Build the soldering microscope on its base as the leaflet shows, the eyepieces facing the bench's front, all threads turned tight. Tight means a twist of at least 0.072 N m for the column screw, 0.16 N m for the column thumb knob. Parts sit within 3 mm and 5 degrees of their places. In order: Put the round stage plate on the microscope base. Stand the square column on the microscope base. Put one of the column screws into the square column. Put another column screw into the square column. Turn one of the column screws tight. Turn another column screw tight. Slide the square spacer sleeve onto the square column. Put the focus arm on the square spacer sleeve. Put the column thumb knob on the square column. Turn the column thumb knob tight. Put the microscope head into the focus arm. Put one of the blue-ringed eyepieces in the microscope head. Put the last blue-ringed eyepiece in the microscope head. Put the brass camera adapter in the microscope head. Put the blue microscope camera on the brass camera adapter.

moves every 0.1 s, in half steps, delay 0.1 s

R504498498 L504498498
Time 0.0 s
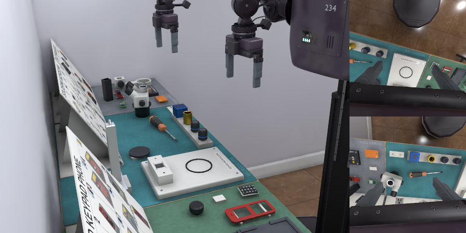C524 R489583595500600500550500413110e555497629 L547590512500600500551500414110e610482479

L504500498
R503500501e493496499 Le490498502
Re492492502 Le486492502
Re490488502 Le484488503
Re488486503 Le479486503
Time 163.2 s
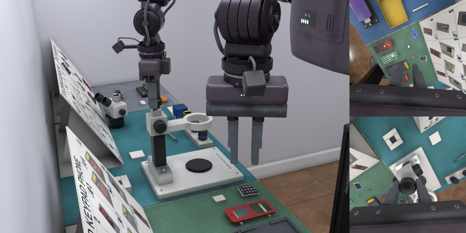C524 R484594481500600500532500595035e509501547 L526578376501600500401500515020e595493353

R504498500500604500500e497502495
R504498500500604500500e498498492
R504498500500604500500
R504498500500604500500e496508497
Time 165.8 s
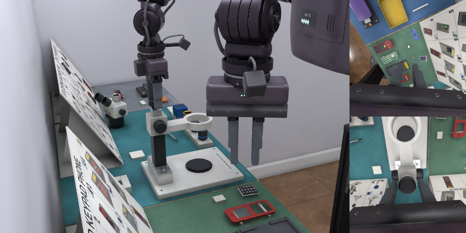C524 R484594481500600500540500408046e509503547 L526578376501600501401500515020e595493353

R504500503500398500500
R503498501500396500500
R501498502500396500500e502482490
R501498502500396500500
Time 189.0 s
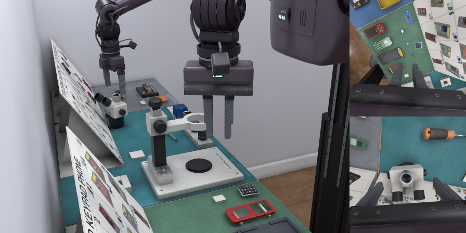C524 R439616581500600500559500419110e508519591 L518578398500600500401500515020e588493375

R503500501
R504514503501500502500
R502530504
R501542502
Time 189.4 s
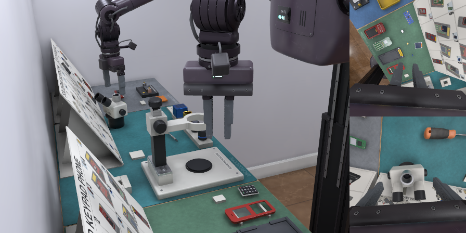C524 R439618581500600500559500419110e508521590 L518578398501600500401500515020e588493375

R500548500
R502546499
R504536500
R504518498
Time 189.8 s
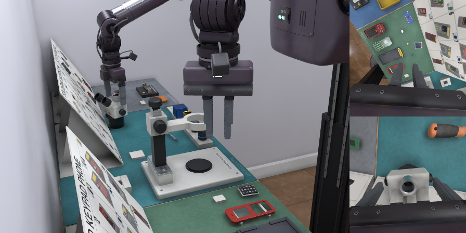C524 R439628582500600500559500419110e506525588 L518578398501600500401500515020e588493375

hold
R504498500
R504498500500500500460
R504498498500500500460
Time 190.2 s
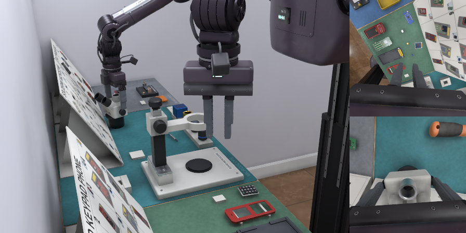C524 R439631581500600500559500419110e506526587 L519578398501600500401500515020e588493375

R504498498500500500460
hold
R503496501
R503496501501500502460
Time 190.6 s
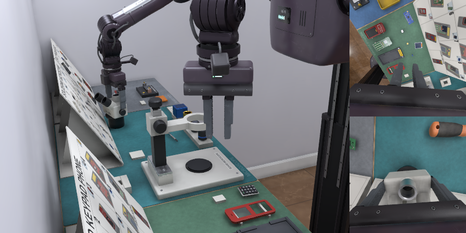C524 R439631581500600500559500419098e506526587 L518578398501600500401500515020e588493375

R503496501501500502490
R503496501500500500490
R503496501500500500490
R504496500501500502500
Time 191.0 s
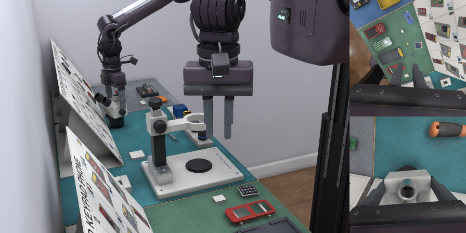C524 R439631581500600500559500419098e506526587 L518578398501600500401501515020e588493375

hold
hold
hold
R504472498
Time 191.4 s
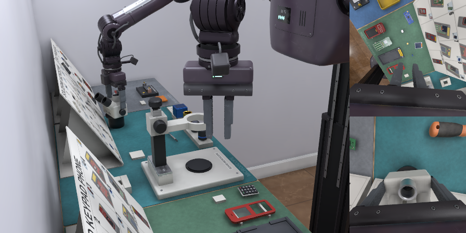C524 R439631581500600500559500419098e506526587 L518578398501600500401501515020e588493375

R506448495500494500500
R516436477499482503500
R529438464499470503500
R535448457498466501500
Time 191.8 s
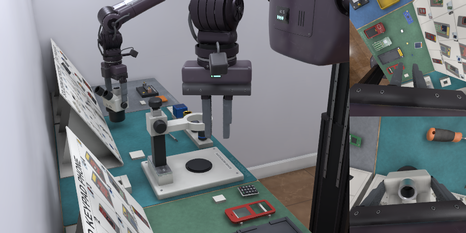C524 R441622579500600501566501425098e509522591 L518578399501600500401501515020e588493375

R532460456500464500500e508478507 Le490502502
R533468458500464500500e508480507
R532468460498464501500e508484507 L502500499
R534468460498464501500
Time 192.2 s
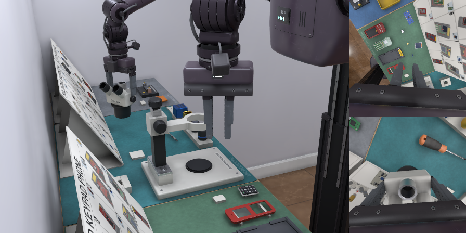C524 R449614569500600500586500450098e513517596 L518578398501600500401501515020e588494375

R534466460498464501500
R537468460500466500500
R535468457500466500500
R533468458500464500500
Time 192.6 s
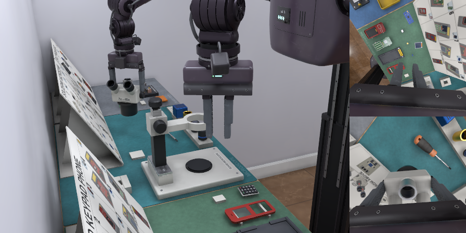C524 R455610561500600500596500472098e515515598 L518578398501600500401501515020e588494375

R532468460498464501500
R534468460498464501500
R534468460498464501500
R535468461500464500500e497482495
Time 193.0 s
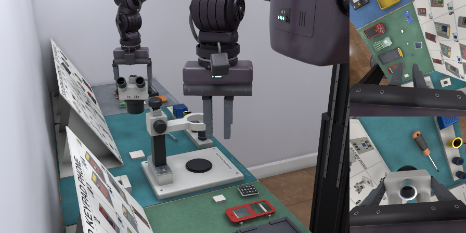C524 R462604552499600500600501500098e516513599 L518578398501600500401501515020e588494375

R534466460500466500500
R536468459500466500500
R536468459498464501500
R534468460498464501500
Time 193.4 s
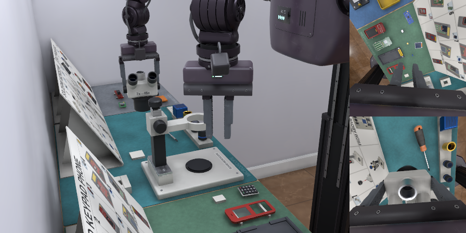C524 R469599544499600500596501527098e516510598 L518578398501600500401501515020e588494375

R534468460500464500500
R535468461500464500500
R534468460500464500500e490478483
R534468460500464500500e490468478
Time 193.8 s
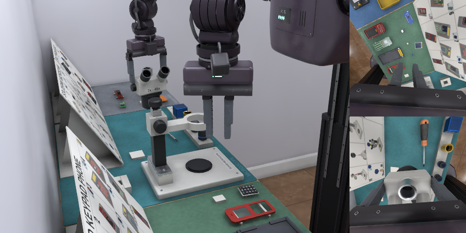C524 R476593535499600500585501553098e515508597 L518578398501600500401501515020e588494375

R534468460500464500500e491466477
R535470461498466501500e493470477
R535470461498466501500
R533470462500464500500
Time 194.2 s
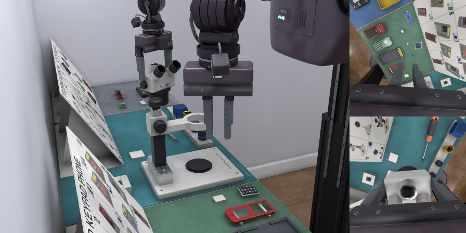C524 R484587525499600499564501577098e513500592 L518578398501600500401501515020e588494375

R533470462500464500500e490470469
R534472460500466500500e493462468
R536474459500466500500e493468466
R537478460500464500500e491478467
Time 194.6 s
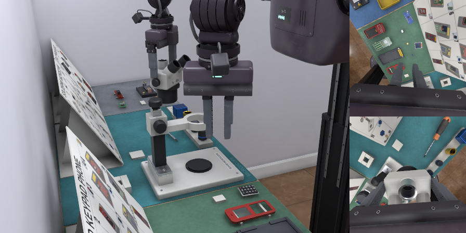C524 R490583517499600500544501590098e512495587 L518578398501600500401501515020e587494375

R536480459500464500500e489480468
R536482459499464498500e489480463
R537486460499464498500e489482463
R536488459500464500500e488484461
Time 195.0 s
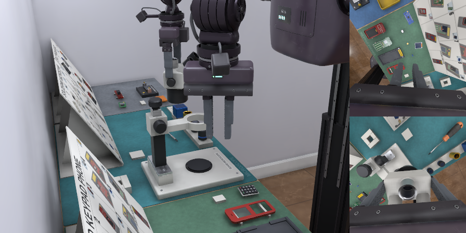C524 R498580508499600500517501599098e510490580 L518578398501600500401500515020e588494375

R536490459500464500500e490484456
R537492458500464500500e490486456
R537492458500466500500e490486456
R537494458500466500500e490488452
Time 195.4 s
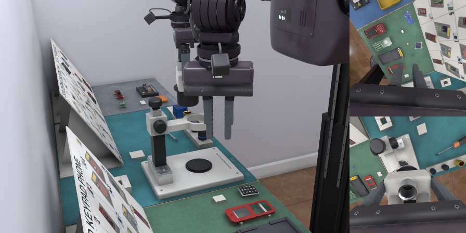C524 R506579497499600500486500599098e507486568 L518578398501600500401500515020e588494375

R535500461500466500500e491492453
R526514472499474498500e492500460
R515524486499486498500e491508471
R506516495
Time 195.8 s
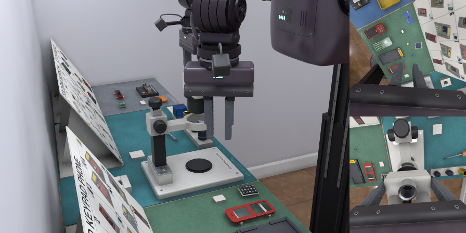C524 R512582491499600500467500594098e506485561 L519578398501600501401500515020e588494375

hold
R502492504
hold
hold
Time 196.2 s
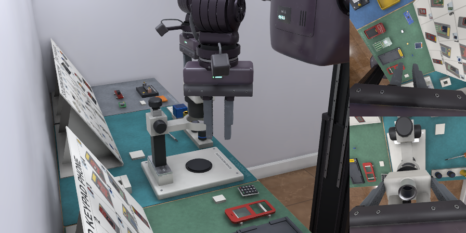C524 R512584490499600499466501594098e505487560 L518578398501600501401500515020e588494375

hold
hold
hold
R503494505
R502496508
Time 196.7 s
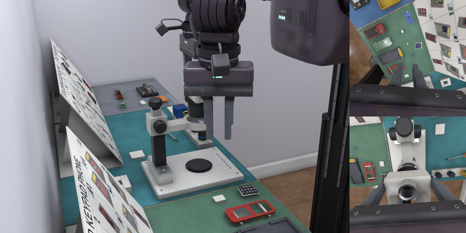C524 R512584490499600499466501594098e505487560 L518578398501600501401500515020e588494375

hold
hold
hold
R500500500
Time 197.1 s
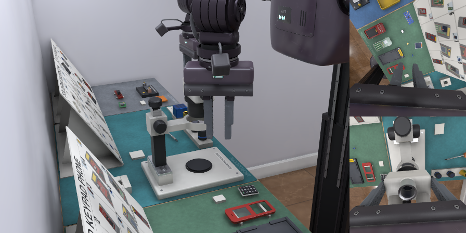C524 R511584491499600499466501594098e505487560 L519578398501600501401500515020e588494375

R499508498501500502500
R500518500
R501526502
R503532501
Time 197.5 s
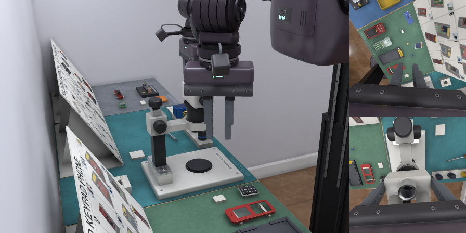C524 R511589491498600500467500594098e504488559 L519578398501600501401500515020e588494375

R503532501
R502532504
R502526504
R504512503
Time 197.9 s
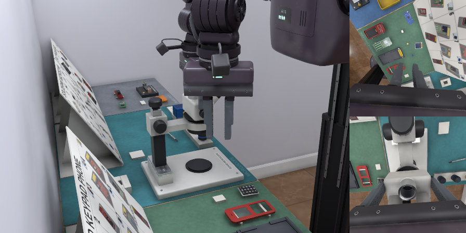C524 R511597490498600500466500594098e501493556 L518578398501600501401500515020e588494375

hold
hold
R504502503500500500512
hold
hold
